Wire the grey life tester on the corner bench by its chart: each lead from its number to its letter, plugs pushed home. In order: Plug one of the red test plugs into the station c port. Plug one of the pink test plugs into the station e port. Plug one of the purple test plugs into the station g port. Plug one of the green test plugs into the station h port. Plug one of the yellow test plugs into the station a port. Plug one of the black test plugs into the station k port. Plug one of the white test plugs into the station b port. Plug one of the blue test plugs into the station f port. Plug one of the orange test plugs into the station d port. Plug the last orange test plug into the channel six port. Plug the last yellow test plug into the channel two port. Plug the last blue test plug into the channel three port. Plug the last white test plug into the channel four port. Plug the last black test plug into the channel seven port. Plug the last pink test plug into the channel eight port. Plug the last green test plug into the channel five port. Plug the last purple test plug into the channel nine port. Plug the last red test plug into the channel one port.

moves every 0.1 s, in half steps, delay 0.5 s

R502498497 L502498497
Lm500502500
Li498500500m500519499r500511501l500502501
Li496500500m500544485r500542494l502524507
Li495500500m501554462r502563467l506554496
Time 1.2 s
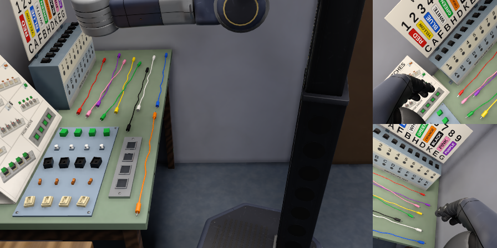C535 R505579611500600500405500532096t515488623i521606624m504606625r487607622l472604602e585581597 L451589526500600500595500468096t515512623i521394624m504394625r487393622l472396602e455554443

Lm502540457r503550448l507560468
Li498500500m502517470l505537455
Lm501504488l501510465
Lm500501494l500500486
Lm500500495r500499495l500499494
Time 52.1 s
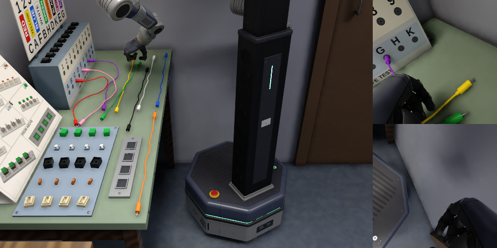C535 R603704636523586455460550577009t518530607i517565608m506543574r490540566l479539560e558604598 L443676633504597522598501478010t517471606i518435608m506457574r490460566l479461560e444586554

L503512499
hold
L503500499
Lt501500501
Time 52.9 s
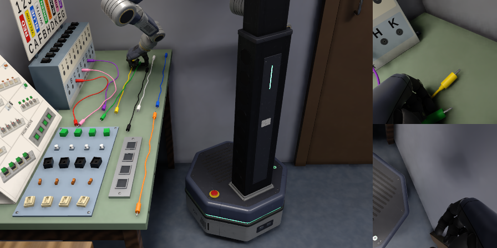C535 R603704636523586455460550577009t518530607i518565608m506543574r490540566l479539560e558604598 L444684637505597522597500477009t517470606i518435608m506457574r490460566l479461560e445591559

Li500505500
Lt500498500i501506500
Lt500501500i501506499
Lt501499499i501504498
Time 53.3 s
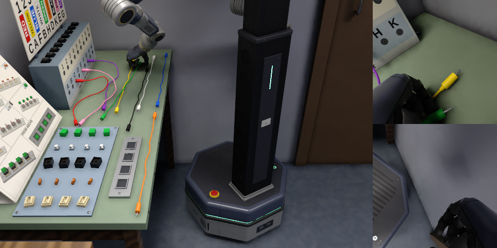C535 R603704636523586455460550577009t518530607i517565608m506543574r490540566l479539560e558604598 L444684637505597522597500477006t517468606i518438608m506457574r490460566l479461560e445591559

Lt501492496i502509495m500500498r500500498l500499498
Lt502485492i503514491m500500497r500500497l500500497
Lt502485492i503515491m500500497r500500497
Lm500500497r500500497l501500497
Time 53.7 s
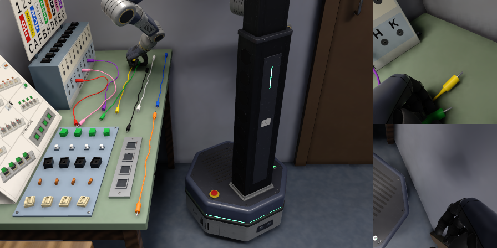C535 R603704636523586455460550577009t518530607i518565608m506543574r490540566l479539560e558604598 L444684637505597522597501477002t517466607i518440609m506457574r490460566l479461560e445591558

L504498500m500500497r500500497
L504486500m500500497r500500497l501499498
L503474499500498500500m500500497r500500497l500500498
L494470499500490500500t501488494i503513493m500500497l500500498
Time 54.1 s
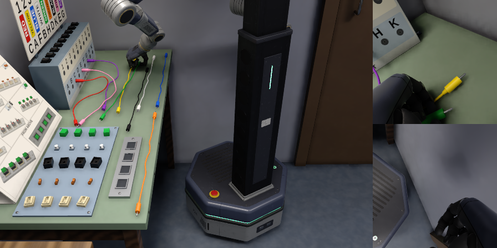C535 R603704636523586455460550577009t518530607i518565608m506543574r490540566l479539560e558604598 L444684637505597522597500477000t518464605i518443607m506457571r490460564l479461557e445591559

L488472498500480500500t501493497i502509496m500500497r500499497l500500498
L480478498500466500500t500495498i501507497m500500497l500499498e508514502
L473484499498456499500m500499498e513526510
L469484498499448497500t501494497r499499499l500499499e521534512
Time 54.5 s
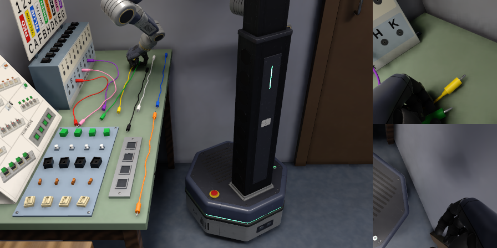C535 R603704636523586455460550577009t518530607i518565608m506543574r490540566l479539560e558604598 L444682637505597522597500477000t518464605i518443607m506457568r490460560l479460554e445590558

L465484496501444498500m500499499l500499499e526538515
L465482496501444498500e525540521
L464482498501444498500r500498499e523538529
L464482498501442498500e520536537
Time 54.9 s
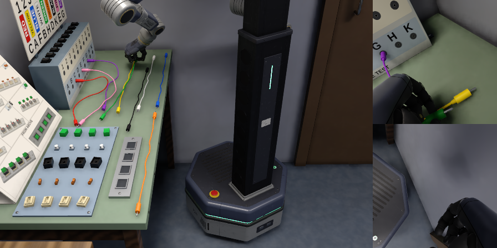C535 R603704636523586455460550577009t518530607i517565608m506543574r490540566l479539560e558605598 L441677636501597523600500496000t518465606i518443608m506457564r490459557l479460552e447592558

L464482498501442498500e517532542
L464482498501444498500e512526544
L464480498501444498500e506520547
L464480498500442500500e499512550
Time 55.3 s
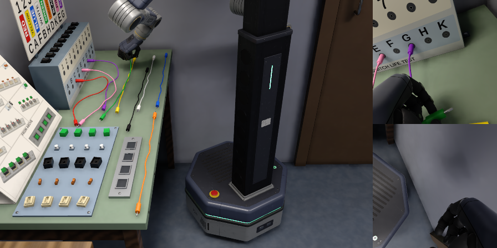C535 R603704636523586455460550577009t518530607i518565608m506543574r490540566l479539560e558604598 L432674636494597522593497537001t518465606i518443608m506455563r490458556l478459551e452600562

L464480498500442500500e494504552
L464482498503444499500e490498550
L464484498503446499500t501492496i502509495e487494548
L463498500502454501500t501490495i502510494e486490545
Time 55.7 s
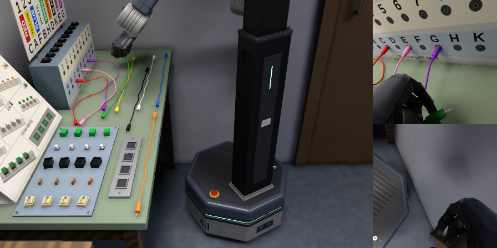C535 R603704636523586455460550577009t518530607i518565608m506543574r490540566l479539560e558604598 L424670635487597518569495573001t518465606i518443608m506455563r490457556l478459551e455606571

L463514500502462501500t501489494i502511493e487490543
L468522500502474501500t502487493i503513493
L477524501502484501500t501491496i502509496
L488514500t501493497i501507497
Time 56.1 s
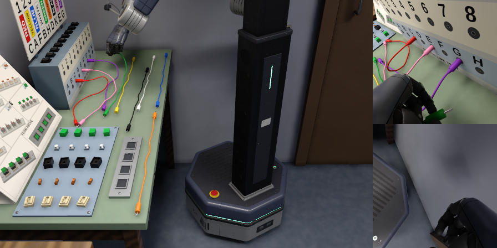C535 R603704636523586455460550577009t518530607i517565608m506543574r490540566l479539560e558604598 L415666635481597512532494595001t518465606i518443608m506455563r490457556l478459551e453606582

Lt501494497
hold
L501498498500500500500t501493497
hold
